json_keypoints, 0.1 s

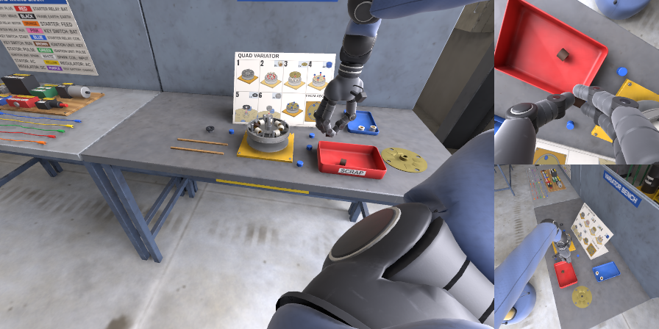R 394 -709 112, 3 1 -100, 52 86 2, 2, tips 0 -14 176, 15 4 176, -15 18 178. Base. Head -43 39. Camera 114 -67 483, 57 -53 -63, -68 -73 0
{"arm": {"points": [390.8, -710.4, 231.6, 388.1, -718.5, 111.3, 399.7, -699.3, 111.9], "thumb": [0.0, -14.2, 176.1], "index": [15.2, 3.7, 176.1], "middle": [-15.2, 17.7, 178.3]}, "base": [0.0, 0.0, 0.000], "head": [-0.748, 0.678]}

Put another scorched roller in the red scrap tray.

{"arm": {"points": [346.6, -741.1, 219.0, 342.9, -749.5, 98.9, 353.4, -732.5, 99.0], "thumb": [0.0, -4.4, 172.1], "index": [15.2, 0.4, 174.2], "middle": [-15.2, 4.8, 173.4]}, "base": [-0.1, -0.1, 0.000]}
